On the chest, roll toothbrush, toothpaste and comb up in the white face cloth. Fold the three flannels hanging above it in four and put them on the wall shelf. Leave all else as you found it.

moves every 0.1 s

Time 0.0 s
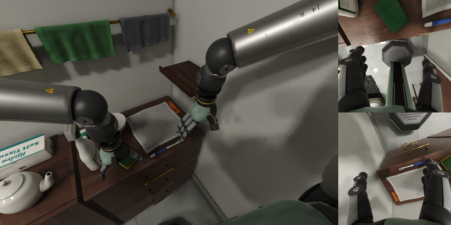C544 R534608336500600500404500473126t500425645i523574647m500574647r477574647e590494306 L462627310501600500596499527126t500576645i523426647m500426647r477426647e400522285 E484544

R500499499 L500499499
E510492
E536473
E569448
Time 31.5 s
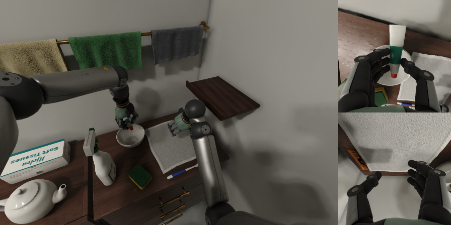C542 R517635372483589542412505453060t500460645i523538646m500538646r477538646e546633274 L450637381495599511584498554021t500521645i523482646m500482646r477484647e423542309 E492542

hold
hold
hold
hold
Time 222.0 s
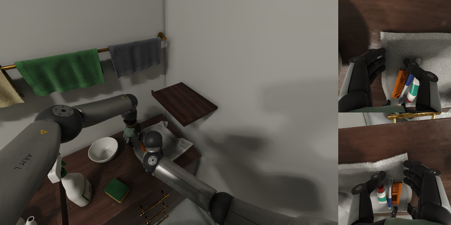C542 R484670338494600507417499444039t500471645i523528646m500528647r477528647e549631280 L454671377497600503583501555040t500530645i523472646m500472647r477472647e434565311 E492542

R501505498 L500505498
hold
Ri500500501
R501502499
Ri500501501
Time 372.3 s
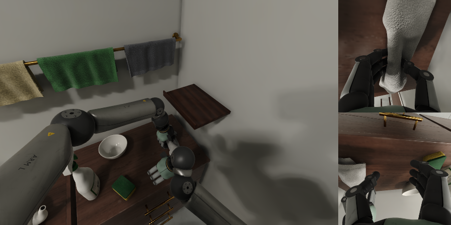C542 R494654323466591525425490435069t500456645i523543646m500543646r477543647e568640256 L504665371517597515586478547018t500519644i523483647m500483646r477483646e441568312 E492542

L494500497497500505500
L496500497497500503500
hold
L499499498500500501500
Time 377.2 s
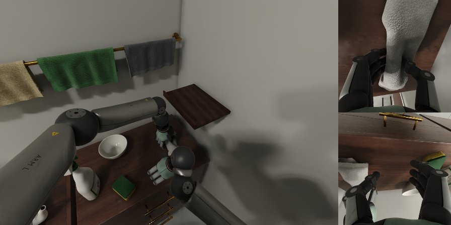C542 R494654323466591525425490435069t500456645i523543646m500543646r477543647e568640256 L503666370515598513586480547034t500526645i523474647m500474647r477474647e443568312 E492542

L502499500t500520499
L502499500501500499500t500515499
L503499500501500498500t500506500m500497500
L503499500501500498500t500500501
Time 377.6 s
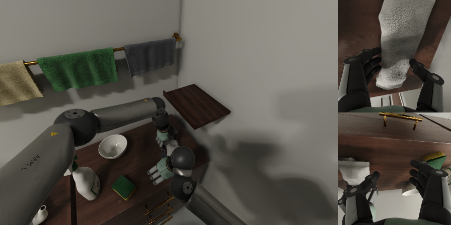C542 R494654322466591525425489435069t500456645i523543646m500543646r477543647e568640256 L504666371518597514586478547066t500545645i523461647m500461646r477461647e442569312 E492542

L502499500501500498500t500497500
L502499500501500498500
L502499500501500498500
L502499500501500498500t500499500
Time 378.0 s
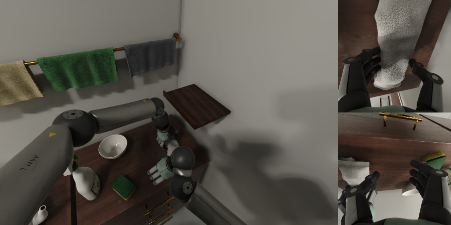C542 R494654323466591525425489435069t500456645i523543646m500543646r477543647e568640256 L506665372521597515585475546064t500542645i523460647m500460647r477460647e441569312 E492542

L502499500501500498500
L502499500
L502499500501500499500
L502498500502500498500
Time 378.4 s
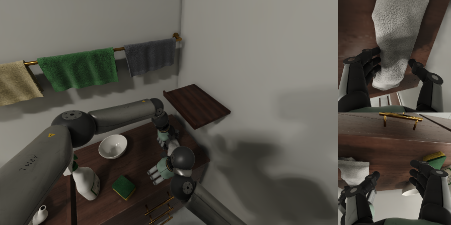C542 R494654323466591525425489435069t500456645i523543646m500543646r477543647e568640256 L507666372522596516584472546064t500542645i523460647m500460647r477460647e441570312 E492542

L500495499501500499500
L497491497
L495486496
L494483495499500501500
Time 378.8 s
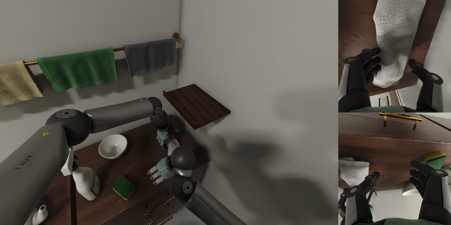C542 R494654322466591525425489435069t500456645i523543646m500543646r477543647e568640256 L506662372523596517584471546064t500542645i523460647m500460647r477460647e437568312 E492542

L493480495
L493480496
L493480495
L494481495
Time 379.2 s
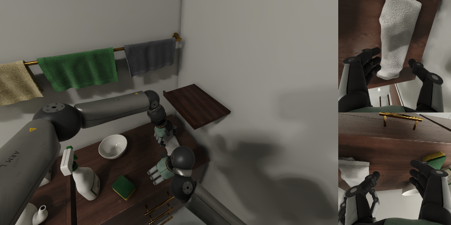C542 R494654323466591525425489435069t500456645i523543646m500543646r477543647e568640256 L503655370522596516584472546064t500542645i523460647m500460647r477460647e433563312 E492542

L495485496
L497489497
L498494499
hold
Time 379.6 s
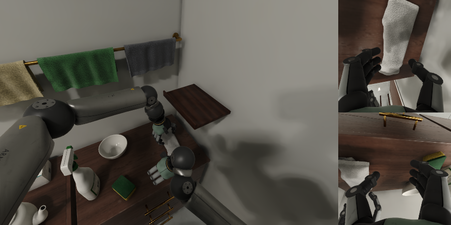C542 R494654323466591525425489435069t500456645i523543646m500543646r477543647e568640256 L501649369523596516584472546064t500542645i523460647m500460647r477460647e430560312 E492542

hold
hold
L501502499500500501500t500498500i500502500m500502500r500502500
L502505499t500499500i500500499m500501500r500501500
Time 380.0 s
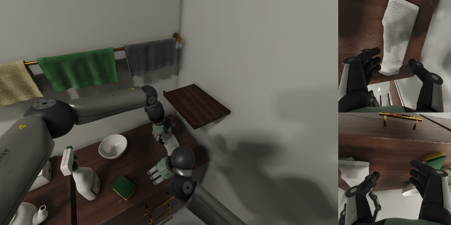C542 R494654323466591525425490435069t500456645i523543646m500543646r477543647e568640256 L501649369522596516585473546063t500541645i523461647m500460647r477460647e431560312 E492542

L502509500499500502500t500495500i500502500m500502500r500502500
L502512500499500503500t500499500
L503514500499500503500t500499500i500501500m500501500r500501500
L502515501499500502500t500493500i500504500m500504500r500504500
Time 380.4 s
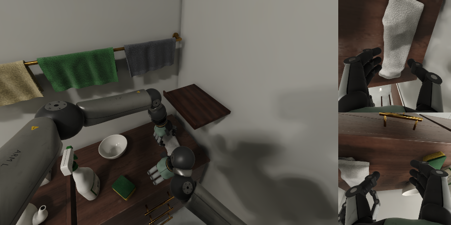C542 R494654323466591525425490435069t500456645i523543646m500543646r477543647e568640256 L502655370519597514585477547059t500539645i523462647m500462647r477462647e436563312 E492542

L502514501499500502500t500499500i500501500m500501500r500501500
L501514499t500497500i500502500m500502500r500502500
L501514499t500501500
L500515499500500500500
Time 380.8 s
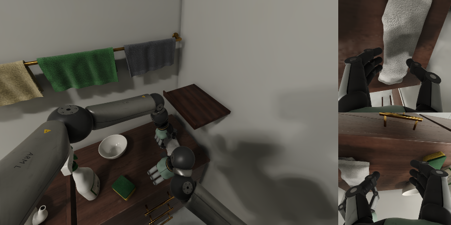C542 R494654323466591525425490435069t500456645i523543646m500543646r477543647e568640256 L503662370517598513586479547055t500536645i523464647m500464647r477464647e441566312 E492542

L500514499
L500513499
L499510499
L499508499
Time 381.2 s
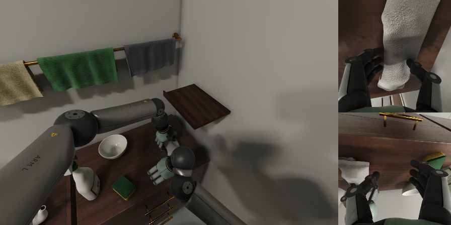C542 R494654323466591525425490435069t500456645i523543646m500543646r477543647e568640256 L503667370517598513586479547055t500537645i523464647m500464647r477464647e442569312 E492542

L499507498
L499507498
hold
Lt500500501
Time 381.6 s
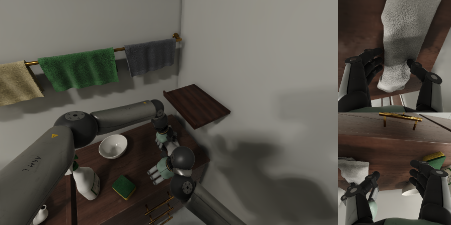C542 R494654323466591525425490435069t500456645i523543646m500543646r477543647e568640257 L503668371518597514586478547055t500537644i523464647m500464647r477464647e442570312 E492542

hold
hold
L499501498
L500497498500500500500
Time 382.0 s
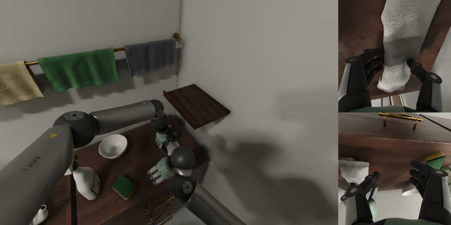C542 R494654323466591525425490435069t500456645i523543646m500543646r477543647e568640257 L503668371518597514586477547056t500538644i523464647m500464647r477464647e441570312 E492542

L500498499
Lt500499501
hold
hold
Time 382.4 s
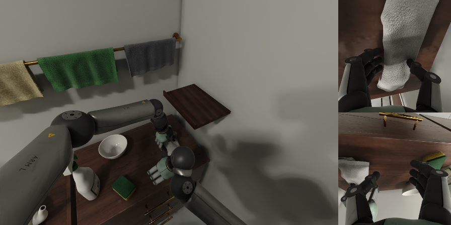C542 R494654323466591525425490435069t500456645i523543646m500543646r477543647e568640256 L503667371519597514585477546055t500537645i523464647m500464647r477464647e440570312 E492542

L499500497500500500500t500497500i500504500m500504500r500504500
L497501496501500498500t500495500i500507500m500507500r500507500
L496501496502500497500t500495500i500505500m500510500
L495501496501500497500t500494500i500505500m500505500r500505500
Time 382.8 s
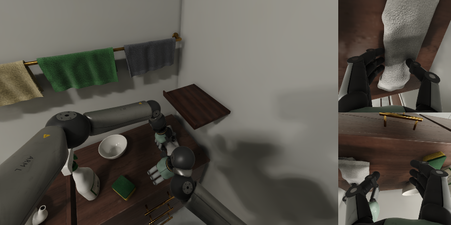C542 R494654323466591525425489435069t500456645i523543646m500543646r477543647e568640256 L502667370521596516585474546047t500535645i523469647m500470647r477469647e436570311 E492542

L496501496501500497500t500494500i500505500m500505500r500506500
L496501496502500498500t500494500i500505500
L496500497502500498500t500498500i500501500m500501500r500501500
L497500497501500497500t500492498i500503499m500504499r500503499
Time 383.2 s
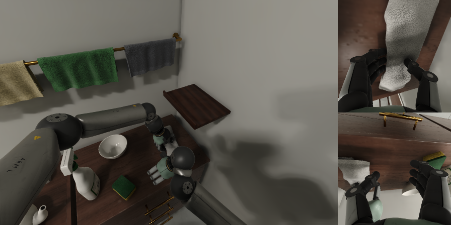C542 R494654323466591525425489435069t500456645i523543646m500543646r477543647e568640256 L501668369525595519584469545039t500531646i523474647m500474647r477474647e431571310 E492542

L498502498t500486496i500506498m500507498r500507498
L500502498t500483495i500508498m500509498r500509498
L500502498
L500502499t500493499i500504500
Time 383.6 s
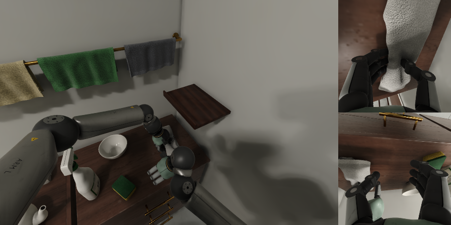C542 R494654323466591525425489435069t500456645i523543646m500543646r477543647e568640256 L501669369527594519583467545023t500521643i523479645m500480645r477478646e429572310 E492542

Lt500497500i500502501m500503500r500503500
Lt500499500i500500501m500502500
Lt500499500
L500500499t500500501m500501500r500502500
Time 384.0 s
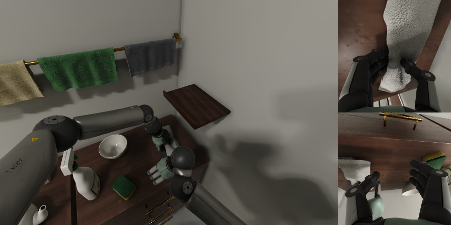C542 R494654323466591525425490435069t500456645i523543646m500543646r477543647e568640256 L501669369527594519583467545025t500522644i523480646m500480646r477478646e429572310 E492542

hold
Lt500500501
hold
Lt500499500m500502500
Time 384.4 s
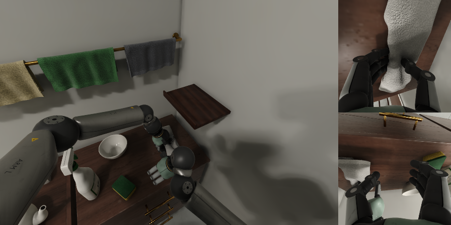C542 R494654323466591525425490435069t500456645i523543646m500543646r477543647e568640256 L500669369527594519583467545026t500523645i523480646m500479646r477478647e429572310 E492542

Lt500495499i500502500m500504500r500504499
Lt500492497i500504499m500505499r500506498
Lt500491497i500505499m500505498r500507498
Lm500505498
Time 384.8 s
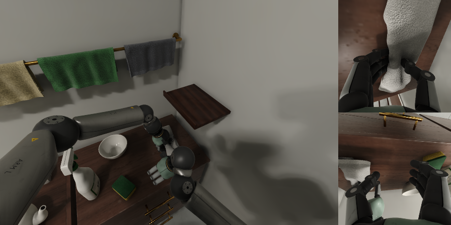C542 R494654323466591525425490435069t500456645i523543646m500543646r477543647e568640256 L500669369527594519583467545023t500522644i523481646m500481646r477479646e429572310 E492542

Lm500505499
hold
hold
hold
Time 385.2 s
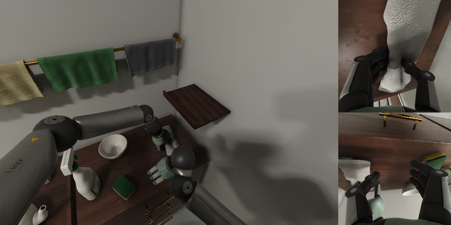C542 R494654323466591525425490435069t500456645i523543646m500543646r477543647e568640256 L500669369527594519583467545022t500522644i523482646m500481647r477479646e429572310 E492542

hold
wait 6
L500497499500500501500
L500494499t500493498m500504499r500505499
L502490500499500502500i500502499
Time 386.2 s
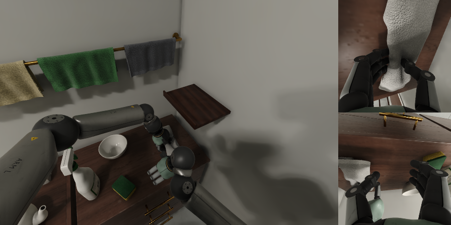C542 R494654323466591525425490435069t500456645i523543646m500543646r477543647e568640256 L500668369526595519583468545023t500522644i523482646m500481647r477480646e429572310 E492542

L503488501498500502500
L505486502499500502500
L505485502
L506487502
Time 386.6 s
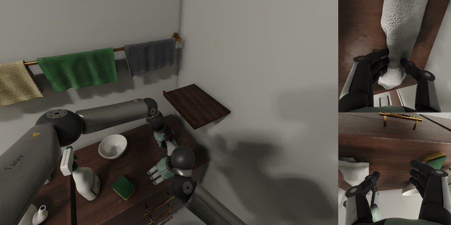C542 R494654322466591525425489435069t500456645i523543646m500543646r477543647e568640256 L502662370524596517584471546023t500522644i523481646m500481647r477480646e432568311 E492542

L507488503
L509490504
L510491505
L511493505501500498500t500494499
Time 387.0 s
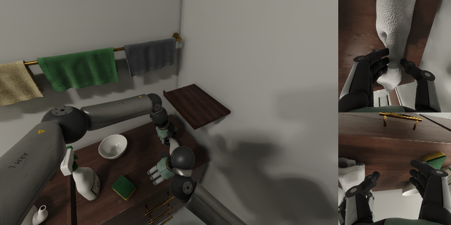C542 R494654322466591525425489435069t500456645i523543646m500543646r477543647e568640256 L507658372524596517584471546023t500522644i523481646m500481647r477480646e437566312 E492542

L511494505502500496500
L511496505503500496500
L510497505503500495500t500493498
L509498503502500495500
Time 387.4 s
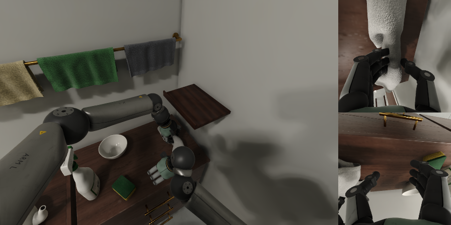C542 R494654323466591525425490435069t500456645i523543646m500543646r477543647e568640256 L511657375530593520582464545023t500522645i523481646m500481647r477480646e437567312 E492542

L506498502502500497500
L503499500
L501499499501500499500
hold
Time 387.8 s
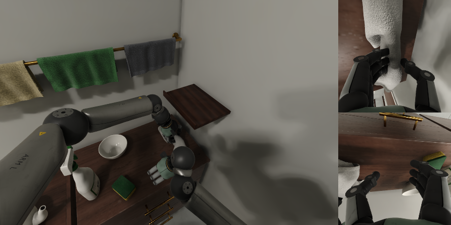C542 R494654322466591525425489435069t500456645i523543646m500543646r477543647e568640256 L513657375533592522581461544023t500522645i523481646m500481647r477480646e437568312 E492542

hold
L499499499
hold
hold
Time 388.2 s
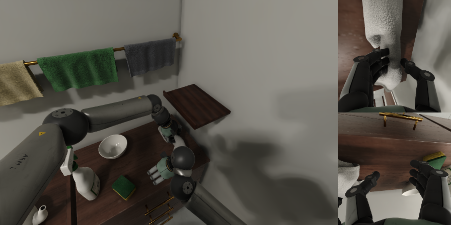C542 R494654322466591525425489435069t500456645i523543646m500543646r477543647e568640256 L513657375533592522581461544023t500522645i523481646m500481647r477480646e437568312 E492542

L502499500
L504500501500500499500
L507501502501500497500
L509501504502500497500
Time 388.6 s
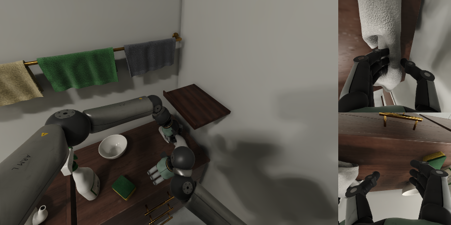C542 R494654322466591525425489435069t500456645i523543646m500543646r477543647e568640256 L515658377535591523580458544023t500522645i523481646m500481647r477480646e438569312 E492542

L510501505502500497500
L511501504502500496500
L511502504502500496500
L510503505503500496500i500503500
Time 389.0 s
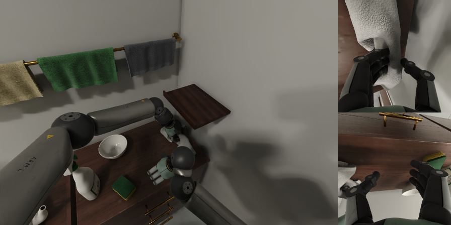C542 R494654322466591525425490435069t500456645i523543646m500543646r477543647e568640256 L520659380540588526577453543023t500522645i523481646m500481647r477480646e440571311 E492542

L510504505503500496500
L509504504502500497500
L510504504502500497500r500505499
L509504504502500497500
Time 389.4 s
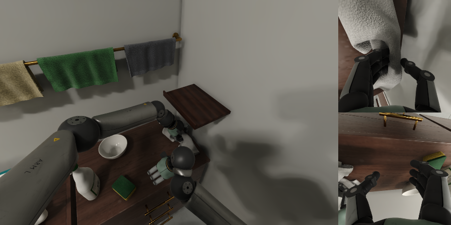C542 R494654322466591525425490435069t500456645i523543646m500543646r477543647e568640256 L525661382544585528575448541023t500522645i523482646m500482647r477480646e443574311 E492542

L506504502502500497500
L505502501
Lm500504499
hold
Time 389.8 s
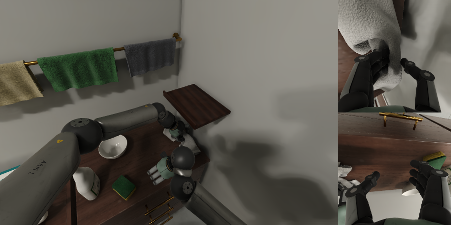C542 R494654323466591525425490435069t500456645i523543646m500543646r477543647e568640256 L526662383545584530574446540022t500522645i523482646m500482647r477481647e444576310 E492542

Lt500492498
hold
Lt500493498
L499499499t500497499i500499500m500500499r500500499
L498499498t500506500i500491500m500491500r500492500
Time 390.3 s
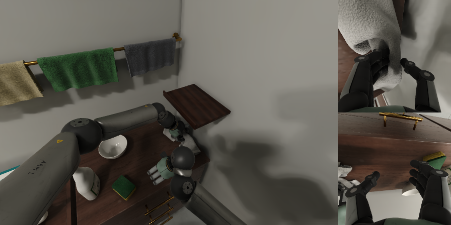C542 R494654323466591525425489435069t500456645i523543646m500543646r477543647e568640256 L526662383546584530574446540024t500522645i523481646m500481646r477479646e444576310 E492542

L497498497t500512500i500486500m500486500r500488500
Lt500512500i500486500m500487500r500488500
L498498498m500492500r500493500
L497498498i500496500
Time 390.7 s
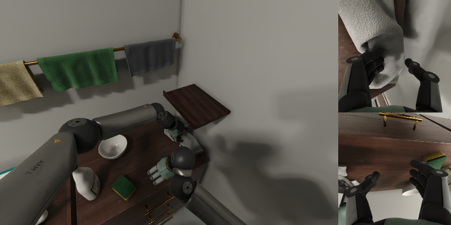C542 R494654322466591525425489435069t500456645i523543646m500543646r477543647e568640256 L525662382546584530574446540048t500534645i523467646m500467647r477468647e442576310 E492542

L497497498i500499500m500499500
L497497498
L497498497
L498498497
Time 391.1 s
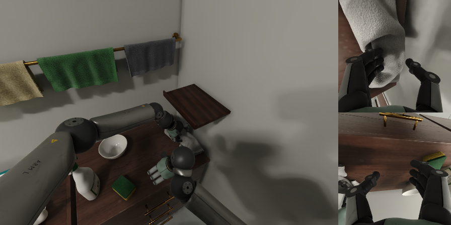C542 R494654322466591525425489435069t500456645i523543646m500543646r477543647e568640256 L524661382545584530574446540050t500535645i523467646m500467647r477467647e441575310 E492542

hold
hold
hold
hold
L496496498
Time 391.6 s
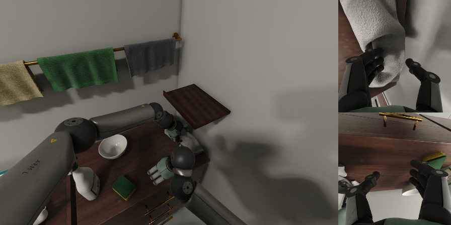C542 R494654322466591525425489435069t500456645i523543646m500543646r477543647e568640256 L524661382546584530574446540050t500535645i523467646m500467647r477467647e440575310 E492542

L492492496499500501500
L487488496498500502500
L485485496499500502500
L483483498500500502500
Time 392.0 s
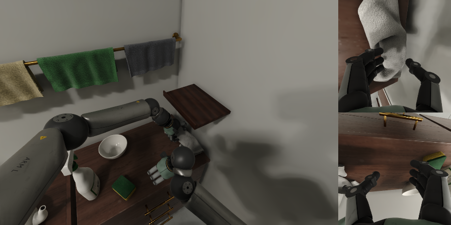C542 R494654323466591525425489435069t500456645i523543646m500543646r477543647e568640256 L518656380543585529575448541050t500535645i523467646m500467647r477467647e435572311 E492542

L482482501500500502500
L482482503500499502500
L484483505501499502500
L484484507502498502500
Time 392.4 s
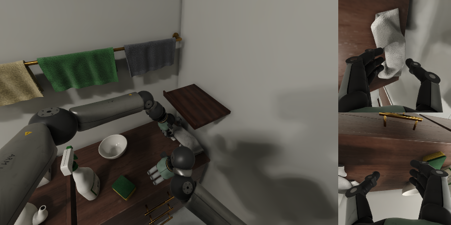C542 R494654322466591525425489435069t500456645i523543646m500543646r477543647e568640256 L511648383540586530576450542050t500535645i523467646m500467647r477467647e430566311 E492542

L486485508503498501500
L488488507502499501500
L492492505501499501500
L497496502
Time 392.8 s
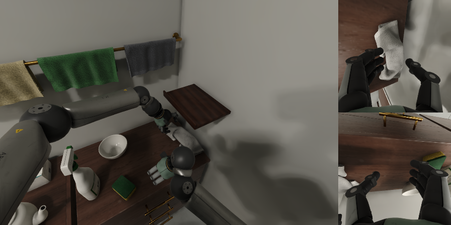C542 R494654322466591525425490435069t500456645i523543646m500543646r477543647e568640256 L506644386539586533576450542050t500535645i523467646m500467647r477467647e427563311 E492542

L499498500
hold
hold
L504503498500501499500t500498500i500501500m500502500r500502500
L509507498500501498500t500495500i500505500m500505500r500505500
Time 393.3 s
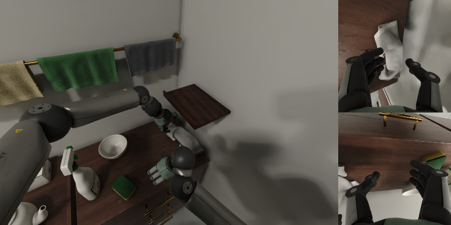C542 R494654323466591525425490435069t500456645i523543646m500543646r477543647e568640256 L507644386539586533576450542050t500535645i523467646m500467647r477467647e427564311 E492542

L514511497499501497500t500491500i500508500m500508500r500508500
L519513496499502497500t500489500i500511500m500510500r500511500
L520515495499502497500t500495500i500504500m500503500r500503500
L521515495499502497500t500496499i500502500m500502500r500502500
